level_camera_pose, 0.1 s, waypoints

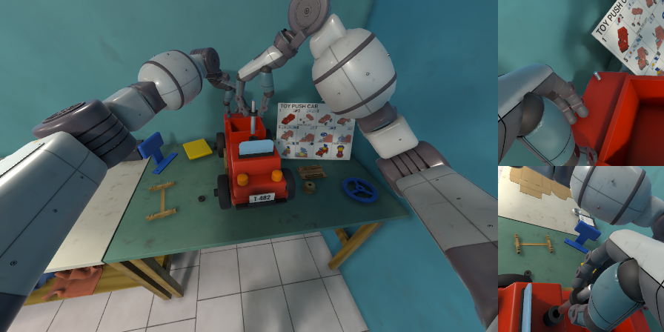R 15 211 503, 0 100 0, -94 0 34, 21, tips 21 36 153, 34 79 154, 9 78 154. L -74 335 780, 0 100 0, -58 0 -81, 48, tips 21 -24 154, 34 -92 155, 9 -92 155. Base. Head -9 41. Camera 1414, 0 66 75, 100 0 0
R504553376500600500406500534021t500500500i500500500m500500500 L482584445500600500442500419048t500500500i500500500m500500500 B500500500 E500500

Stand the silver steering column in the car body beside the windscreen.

R504555376500600500406500534008t501517496i499492498m499492497 L482584445501600500441501419048 E499500
